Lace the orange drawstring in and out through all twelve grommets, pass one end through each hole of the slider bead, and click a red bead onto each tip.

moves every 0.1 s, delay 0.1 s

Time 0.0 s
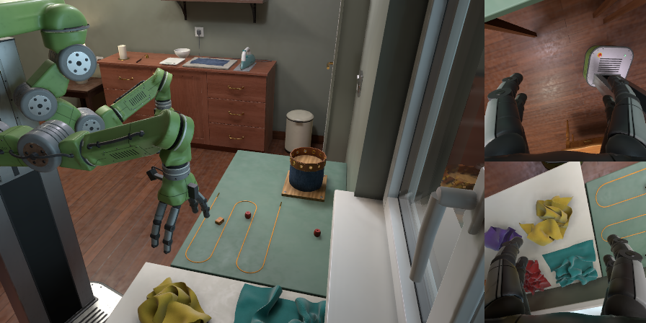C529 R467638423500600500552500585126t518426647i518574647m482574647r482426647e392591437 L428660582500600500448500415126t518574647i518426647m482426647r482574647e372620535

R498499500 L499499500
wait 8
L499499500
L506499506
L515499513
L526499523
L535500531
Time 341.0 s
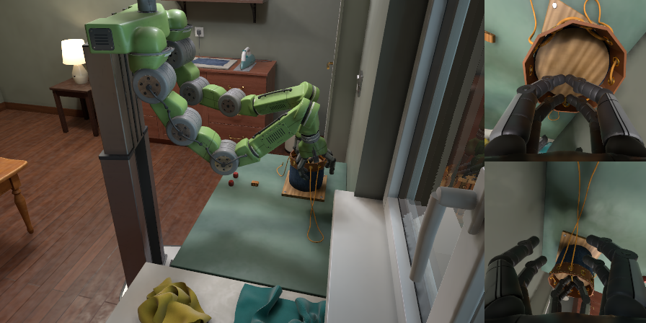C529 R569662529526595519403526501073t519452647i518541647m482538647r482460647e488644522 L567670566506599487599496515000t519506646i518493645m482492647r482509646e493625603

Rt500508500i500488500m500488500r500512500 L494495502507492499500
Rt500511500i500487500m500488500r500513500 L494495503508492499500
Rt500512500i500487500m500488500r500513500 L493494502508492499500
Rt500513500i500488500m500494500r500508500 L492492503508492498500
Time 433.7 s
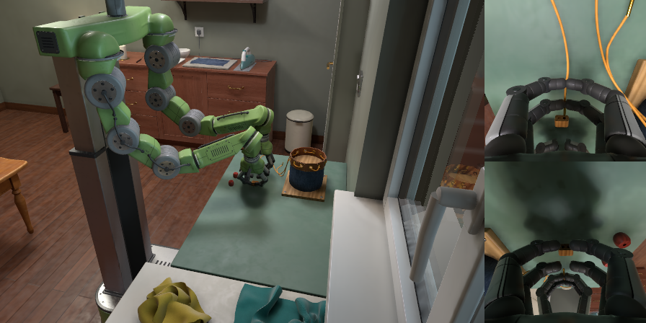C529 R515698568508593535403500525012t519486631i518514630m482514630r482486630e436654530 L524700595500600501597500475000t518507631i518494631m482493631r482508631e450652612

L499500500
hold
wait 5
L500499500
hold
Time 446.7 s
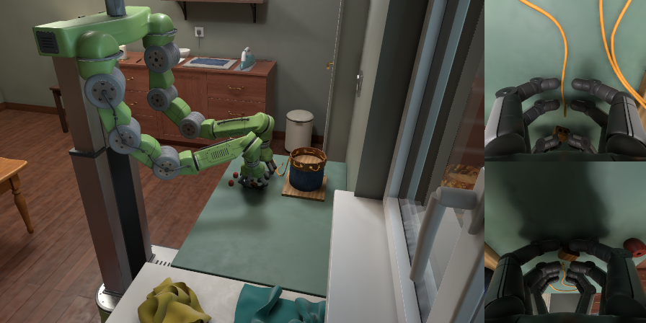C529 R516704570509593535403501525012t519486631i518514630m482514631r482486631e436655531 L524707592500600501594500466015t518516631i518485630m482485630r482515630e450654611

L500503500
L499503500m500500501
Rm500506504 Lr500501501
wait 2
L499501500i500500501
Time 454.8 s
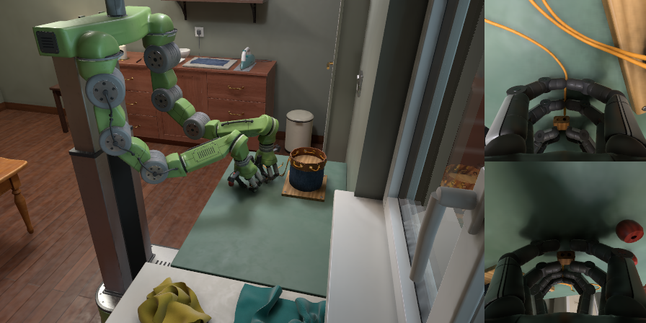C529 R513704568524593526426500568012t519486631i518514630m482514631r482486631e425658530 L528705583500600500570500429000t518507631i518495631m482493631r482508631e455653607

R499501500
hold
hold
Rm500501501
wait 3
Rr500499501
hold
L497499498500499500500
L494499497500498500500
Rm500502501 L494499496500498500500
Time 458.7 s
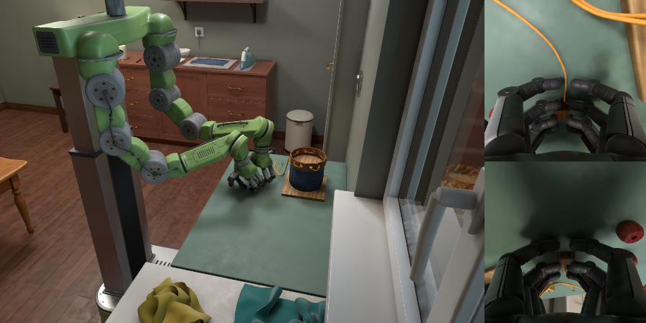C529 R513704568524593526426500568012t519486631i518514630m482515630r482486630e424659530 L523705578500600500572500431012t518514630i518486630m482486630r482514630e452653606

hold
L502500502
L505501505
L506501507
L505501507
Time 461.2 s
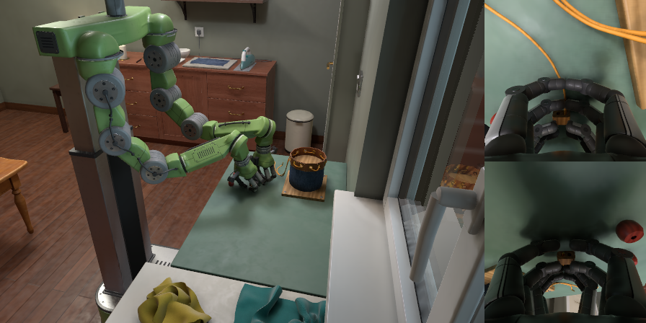C529 R513704568524593526426500568012t519486631i518514630m482514631r482486631e424659530 L524706579500600500572500431000t518506630i518494630m482494631r482507631e453653607

L495499496
hold
hold
Rm500499500
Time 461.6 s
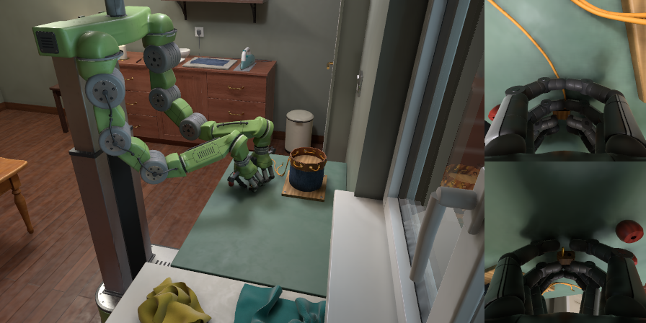C529 R513704568524593526426500568012t519486631i518514630m482514631r482486631e424659530 L523706578500600500572500431000t518506630i518494630m482494631r482507631e452653606

Rr500499500
Rr500499500 L499499499
Rr500499500
Rr500500501
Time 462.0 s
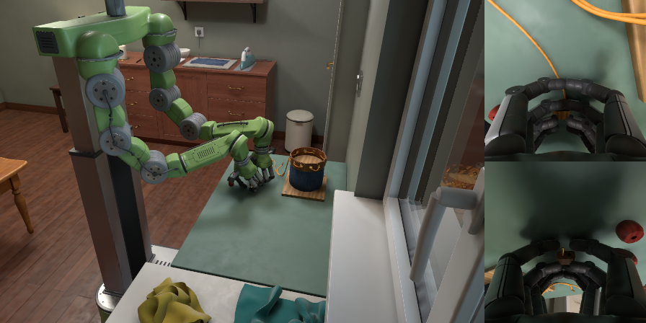C529 R513704568524593526426500568012t519486631i518514630m482514631r482486631e424659530 L523706578500600500572500431000t518506630i518494630m482494631r482507631e452653606

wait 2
Rr500501500 Lt500497498i500504498r500495497
Lt500501499i500500499m500501498r500499498
Lt500506500i500494500m500495499r500505499
Lt500508501i500492501m500492500r500507500
Lt500506501i500493501r500507501
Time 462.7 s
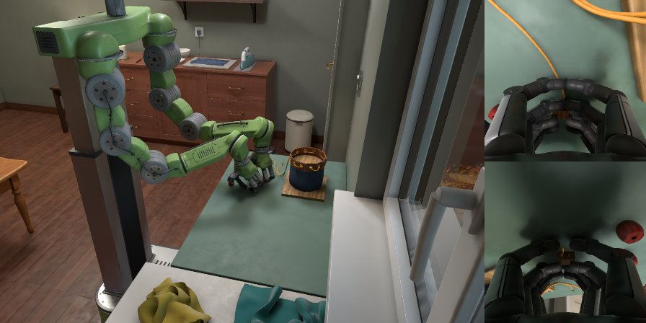C529 R513704568524593526426500568012t519486631i518514630m482513630r482487630e424659530 L523706577500600500572500431002t518509630i518491630m482492630r482509630e452653606

Rr500500501 Lt500503500
hold
Rm500501501
R498500498499500501500
R496497496497500503500
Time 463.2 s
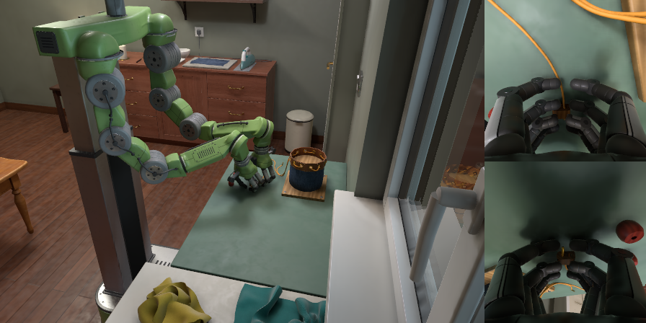C529 R513704568524593526426500568012t519486631i518514630m482513630r482487630e424659530 L523706577500600500572500431012t518514630i518486631m482486631r482514631e452653606

R494495492495501505500 L500497501
R493495490493501507500 L500490502
R494496491491501508500 L499488501498500502500
R495500495492500508500 L496492499495500505500
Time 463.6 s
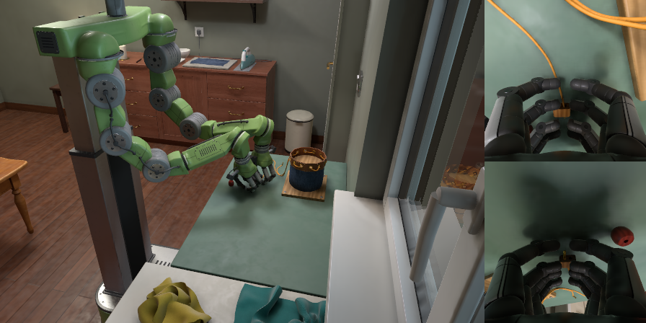C529 R510703565517597519427500568012t519486631i518514630m482514631r482487631e426657531 L523703578500600500572500431012t518514630i518486631m482486631r482514631e452653606

R498502498493500506500 L494498497492500508500
R499505500493501506500 L493500496491500509500
R500505501494501505500 L492501496491499509500
R501507501 L492501496491499508500
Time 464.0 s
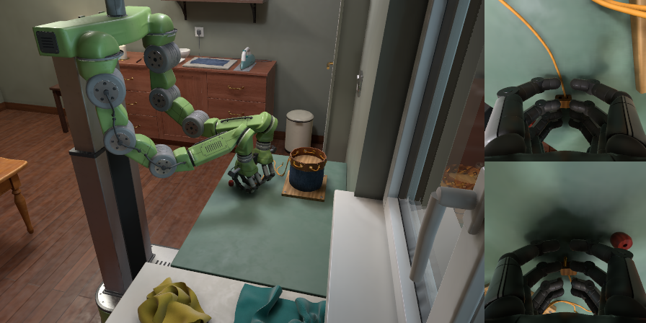C529 R509705564508599508428500569012t519486631i518514630m482514631r482487631e431654533 L520702576489599489572500431012t518514630i518486631m482486631r482514631e454651607

R500506501499500501500 L493502497492500507500
L495504498495500505500
R499500500m500500499 L497505499498500502500
Le503506499
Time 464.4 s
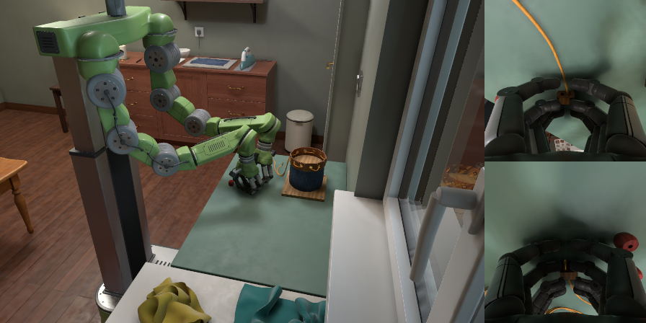C529 R510707564506600507428500569012t519486631i518514630m482514631r482487631e433654535 L518704575481596480573500431012t518514630i518486631m482486631r482514631e456650609

Rt500501500 L499501499
hold
R499500500
hold
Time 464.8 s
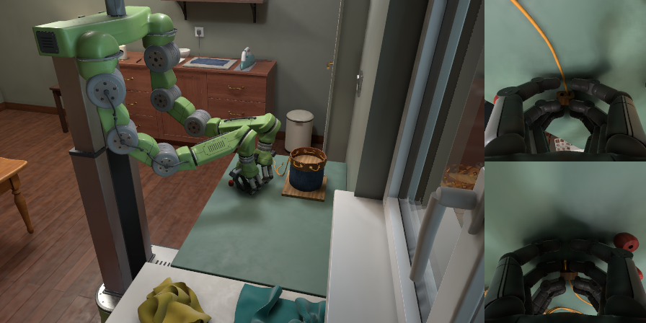C529 R510707564506600507428500569011t519487630i518514630m482514630r482487631e433654535 L518704575481596480572500431012t518514630i518486631m482486630r482514630e456651609

Lm500500501
R499500500
hold
Rt499499501
hold
Lr500501501
Rt500501500i500498500m500498500r500503499
Rt500504500i500496500m500495500r500506499
Ri500495500
Rt500504500i500496500m500495500r500505500 Lr500501502
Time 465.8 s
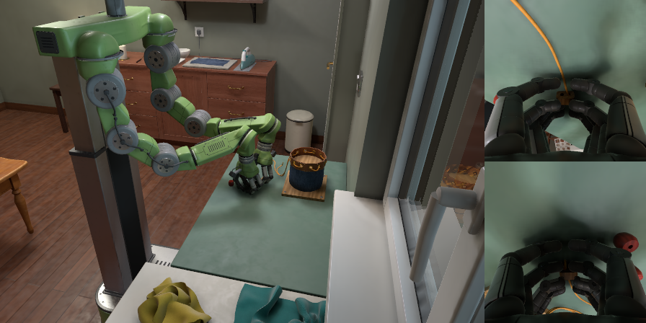C529 R510707564506600507428500569006t518489630i518511630m482511630r482490630e434654535 L518704575481596480572500431012t518514630i518486631m482486630r482514630e456651609

R499500500t501503500i500496500m500495500r500505500 Lm500499502
Rt501503500i500496500m500495500
Rt500503501i500496501m500501500r500499500
Rt500500499i500499499m500498498r500502498
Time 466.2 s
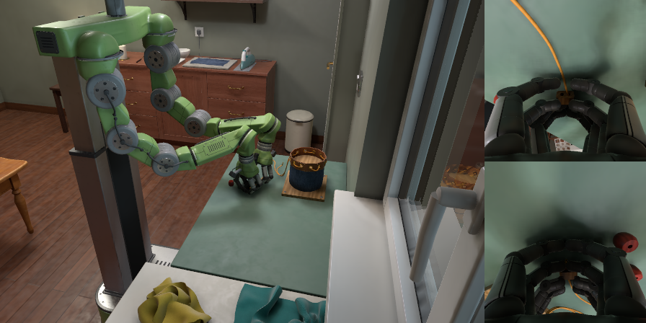C529 R510707564507600507428500569000t519493630i518507631m482508631r482493631e433654535 L518704575481596480572500431012t518514630i518486631m482486631r482514631e456651609

R500501500t500501498i500496497m500494496r500506496
hold
Lm500499501
R499500500 Lr500502501
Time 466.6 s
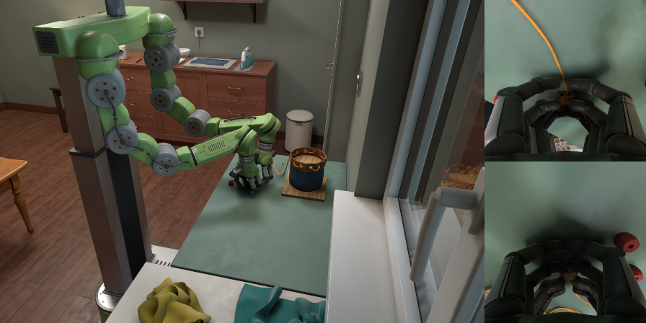C529 R510707564506600507428500569000t519493630i518506630m482508630r482493630e434654535 L518704575481596480572500431012t518514630i518486631m482486631r482513631e456651609

hold
hold
R495500496t500502499i500496498m500493497r500507497
R491500492t500505497i500492495m500489494r500511494
R489499489m500489493r500512493
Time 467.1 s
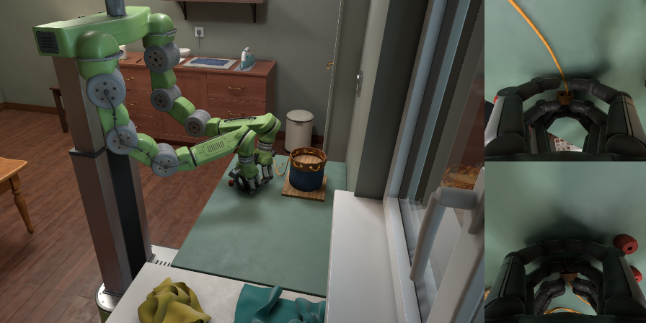C529 R509707564507600507428500569000t519493629i518506629m482508631r482493630e433654534 L518704575481596480572500431012t518514630i518486631m482486631r482514631e456651609

R490499488499499500500t500505497i500492495m500488493
R495498484499496501500
R499497479499493501500i500492495
R503495474499491501500 Lr500502501
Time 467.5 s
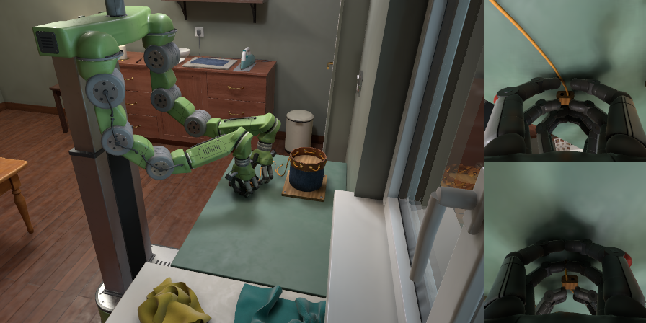C529 R506706558506600506426500567000t519494629i518505629m482508631r482493630e429655532 L518704575481596480572500431012t518514630i518486631m482486631r482514631e456651609

R504495471498489501500
R502496469498489501500 Lr500503501
R499497467498489500500
R496499465498490500500t500504498i500494497m500491495r500510495 Lm500498501
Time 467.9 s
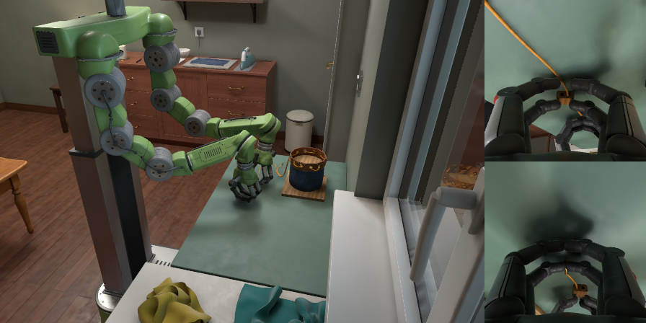C529 R507705547504600505417500556000t519494629i518505629m482508631r482493630e430655529 L518704575481596480572500431012t518514630i518486631m482486631r482514631e456651609

R495500465498490501500t500499500i500501500m500497498r500504498 Lr500502501
R495500465498490501500
R495500464498490501500
R494500464498490501500 Lr500501501
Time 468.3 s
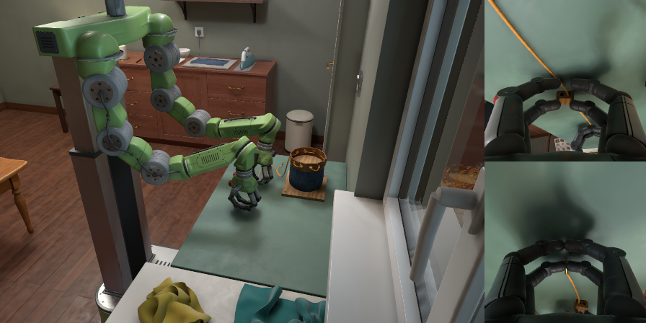C529 R506705531502600503409501542000t519492630i518506630m482508631r482493631e429656525 L518704575481596480572500431012t518514630i518486631m482486630r482515630e456651609

R495499465498490501500t500503499i500495498m500493496r500507496
R495500469498491500500t500506497i500491495m500489493r500511493
R496501473498492500500i500491495m500488493r500512493
R496502478499493501500t500501499i500498498m500494496r500506496
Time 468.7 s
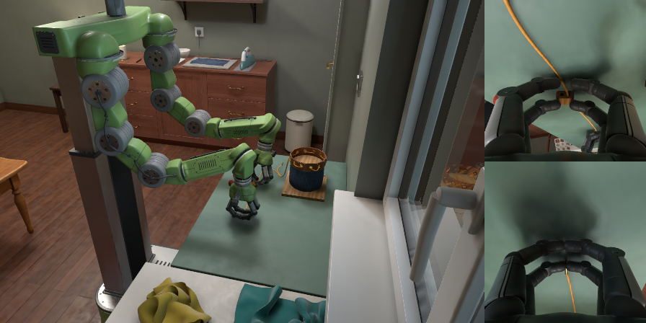C529 R504705517501600502404501529000t519494629i518505629m482508631r482493631e428656521 L518704575481596480572500431012t518514630i518486631m482486630r482515630e456651609

R497502480499494501500t500499500i500501500m500496498r500503498
R497504482499495500500t500499500
R497504485499496500500 Lr500501502
R498502490499497500500t500501499i500498499m500495497r500505497
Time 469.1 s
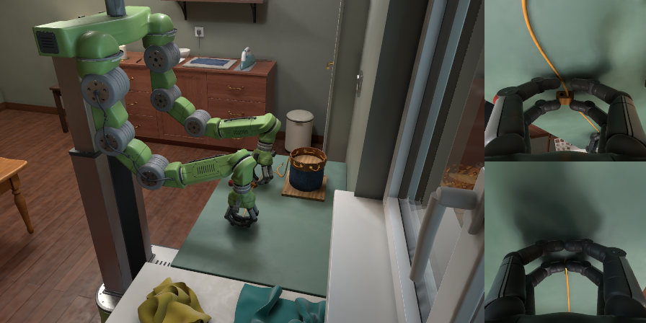C529 R503706510500600501402500522000t519492629i518506629m482508631r482493631e427657519 L518704575481596480572500431012t518514630i518486631m482486630r482515630e456651609

Rt500504497i500494496m500491494r500509494
Rt500506497i500491495m500488493r500512493 Lr500501501
Rt500504499i500494497m500491495r500510495
Rt500499501i500501501m500497498r500504498
hold
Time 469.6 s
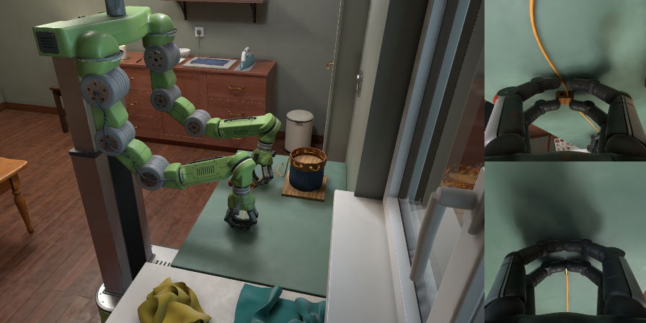C529 R503707508500600500402500519000t519493629i518505629m482508631r482493631e427657518 L518704575481596480572500431012t518514630i518486631m482486631r482514631e456651609

Rt500498500i500502500m500497498r500502498 Lm500499501
Rt500496500i500505500m500502499r500497499
Rt500492501i500509501m500506500r500492500
Rt500492501i500510501m500508500r500491500
Lm500500501
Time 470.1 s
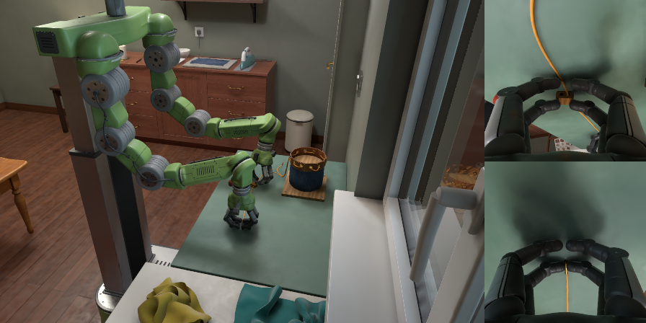C529 R503707508500600500402500519006t519488630i518510629m482510630r482491630e427657518 L518704575481596480572500431012t518514630i518486631m482486631r482514631e456651609

Rt500499500i500503500 Lr500500501
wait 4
Lr500501501
hold
hold
L498501501500496500500
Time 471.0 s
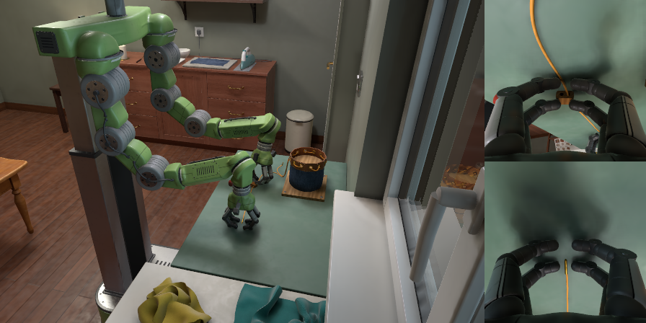C529 R503707508500600500402500519017t519484630i518517630m482516630r482484630e427657518 L518704575481596480572500431012t518514630i518486631m482486631r482514631e456651609

L497501502500491500500
L497501502500487500500m500499502
L496501502500486500500
L496501502500485500500
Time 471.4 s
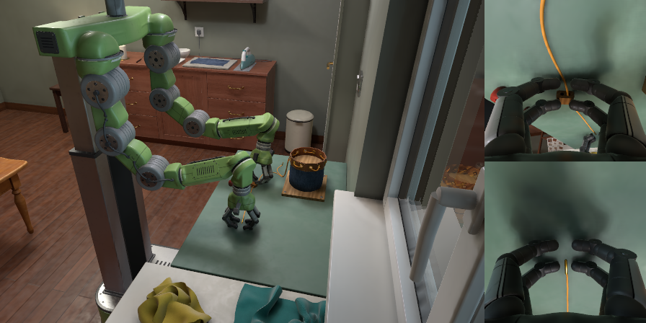C529 R503707508500600500402500519017t519484630i518517630m482516630r482484630e427657518 L518704575483596477579500439012t518514630i518486631m482486631r482514631e454651609

L496501502501485500500
L496501502501485500500m500498501
L496501501500485500500
L496502501500486500500
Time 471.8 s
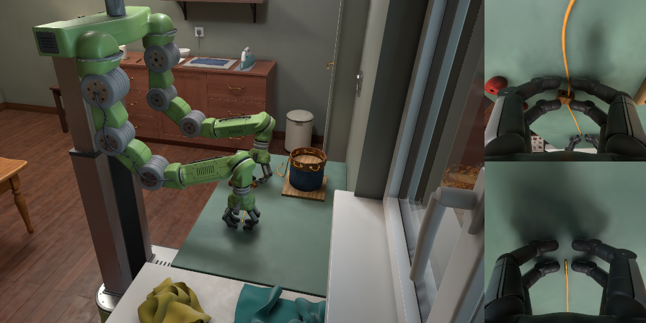C529 R503707508500600500402500519017t519484630i518517630m482516630r482484630e427657518 L517704576488596475590500457012t518514630i518486631m482487631r482514631e450652611

L496502501501487500500
L496501501501490500500m500498501
L497501501500493500500
L498501501500496500500
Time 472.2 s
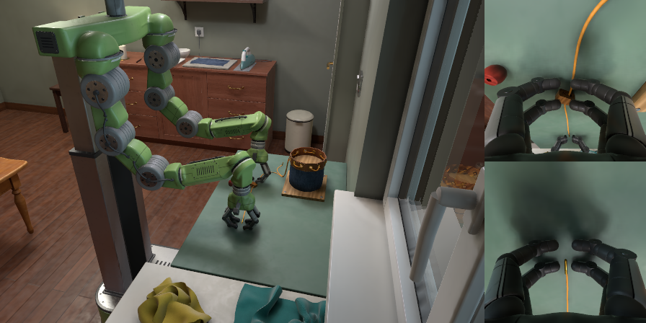C529 R503707508500600500402500519017t519484630i518517630m482516630r482484630e427657518 L516704576493596473596500473012t518514630i518486631m482486631r482514631e447653612

hold
hold
R499497500 L499495503t500503500i500498500m500495501r500503500
R499495500 L500487507r500504500
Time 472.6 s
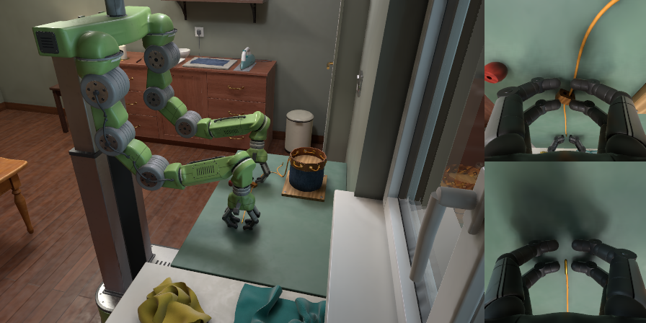C529 R503707508500600500402500519017t519484630i518517630m482516630r482484630e427657518 L516704576494596472597500476012t518514630i518486631m482486631r482514631e446653612

R499494500 L503479514t500502500m500497500r500503500
R499494501 L505476520501497501500m500500499r500501500
R499494501 L509481520502486503500m500501499r500499500
R499494500 L511490517504476506500m500501499
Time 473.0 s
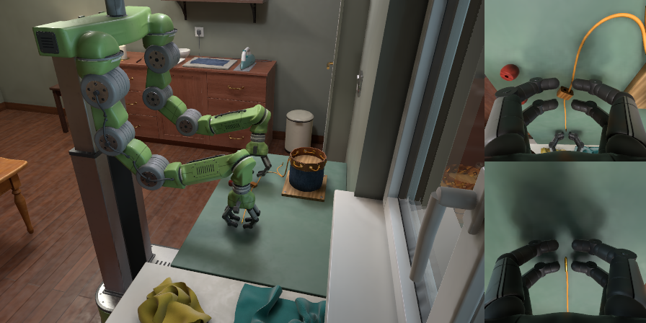C529 R503705508500600500402500519017t519484630i518517630m482516630r482484630e427657518 L517697581494596473598500478017t518517631i518484631m482482631r482517631e447651613

R499494500 L511497513505469508500
R499494500 L511498511506467508500m500501500
R499493500 L511499510506466507500
R499491500 L511499510505466507500
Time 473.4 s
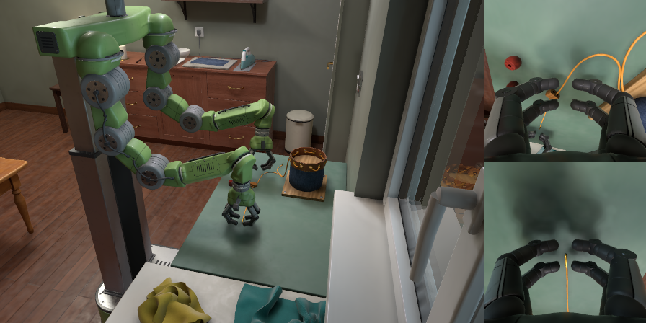C529 R503703508500600500402500519017t519484630i518517630m482516630r482484630e428656518 L522695587494597477598510518017t518517631i518484631m482483631r482516631e450647614

R499490500 L511499510505466506500
R499490500 L510499510505467506500
R499490500 L511499510505466505500
R499490500 L511499511505466505500
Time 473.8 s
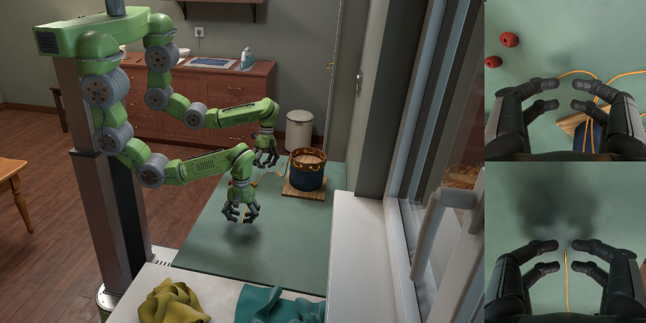C529 R502700508500600500402500520017t519484630i518517630m482516630r482484630e428655518 L526694591495598481581515557017t518517631i518484631m482483631r482516631e454644614

R499491500 L511499510504466504500
R500491500 L510499510504466504500
R499490500 L510499510504466504500
R499488500 L511498510505466504500
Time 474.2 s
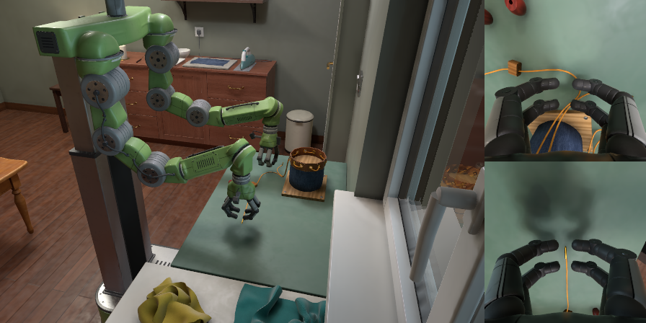C529 R503695508500600500402500519017t519484630i518517630m482516630r482484630e429653518 L532695596496599485538515591017t518517631i518484631m482483631r482516631e458641614

R499488500 L511499510504466503500
R499489500 L511499510504466503500
R499489500 L510499511504465502500
R499488500 L511499510504465502500
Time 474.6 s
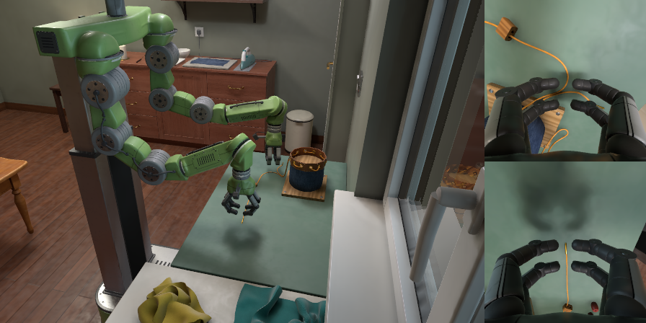C529 R503691508500600500402500519017t519484630i518517630m482516630r482484630e429651518 L537694600497599489490510599017t518517631i518484631m482483631r482516631e462637614

R499488500 L510499510504466502500
R499489500 L511499510504466501500
R499491500 L510499510504465501500
R499493500 L510499510503465500500
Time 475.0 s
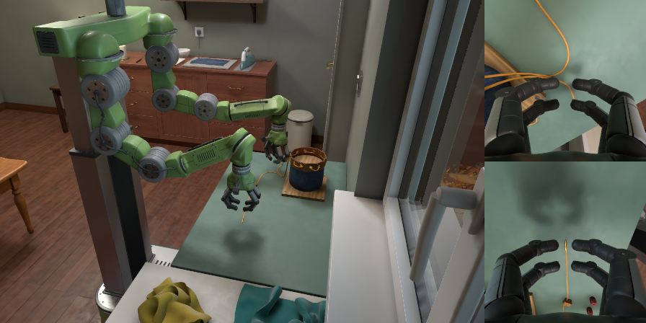C529 R503687508500600500402500519017t519484630i518517630m482516630r482484630e430649518 L541694604498600493449505586017t518517631i518484631m482483631r482516631e465634614

R499494500e500492500 L511499510503466500500e510502501
R499494500e501492500 L510499510503467500500
R499494500e500492500 L509501508503471500500e506500500
R499494500 L507504507502477499500
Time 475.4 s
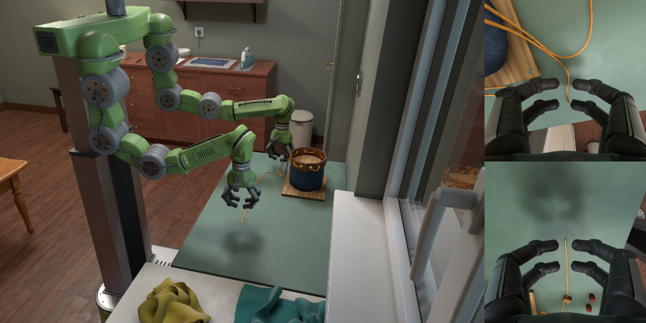C529 R503684508500600500402500520017t519484630i518517630m482516630r482484630e430646518 L546694608499600497414501551017t518517631i518484631m482483631r482516631e469633615

R499495500 L503511504502487499500
R499495500 L500514501501495500500
L499511500500499500500
R499498500 L500504500
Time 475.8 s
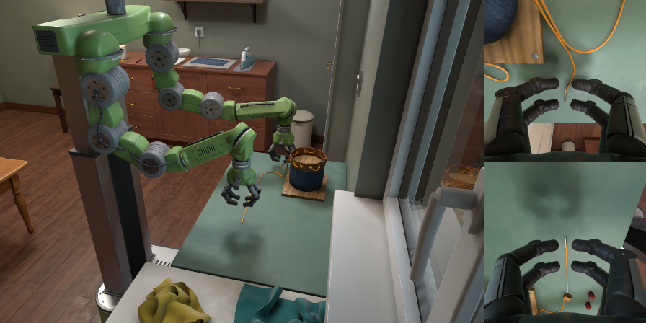C529 R503682508500600500402500520017t519484630i518517630m482516630r482484630e430644518 L548699611499600500403499526017t518517631i518484631m482483631r482516631e471634615

hold
hold
hold
hold
hold
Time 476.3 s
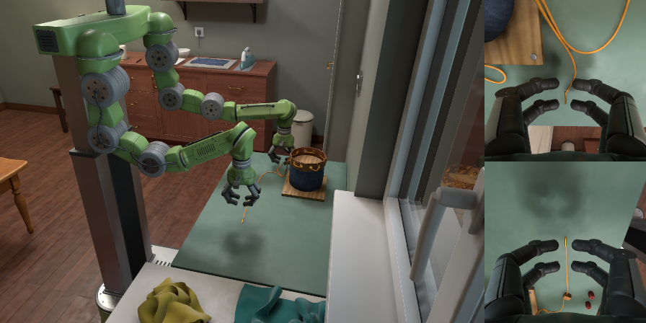C529 R503682508500600500402500519017t519484630i518517630m482516630r482484630e430644518 L548700611500600500403500526017t518517631i518484631m482483631r482516631e471634615

L498507499
L497514499501501499500
L497515500
L498511500
L499509500
